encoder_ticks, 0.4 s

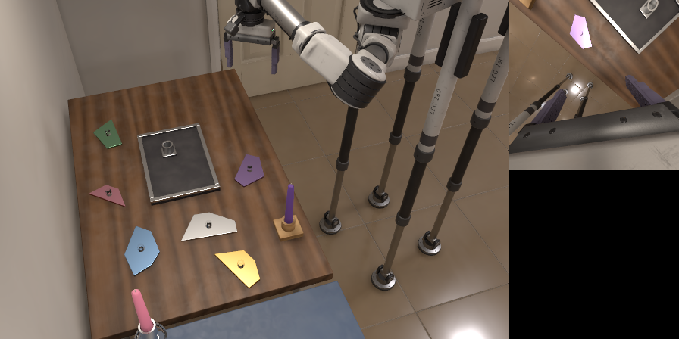R joints -42 104 64 125 66 108 -125, 568 -117 249, 6 11 -99, 60 -79 -5, 110. Torso joints 614. Base. Camera 1179 808 1030, -38 -57 -73, -83 56 0
1573,3234,2772,3465,2804,3282,623,110,614,0,0,2048

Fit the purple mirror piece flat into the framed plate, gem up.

1476,3321,2858,3460,2927,3273,582,110,613,0,0,2048
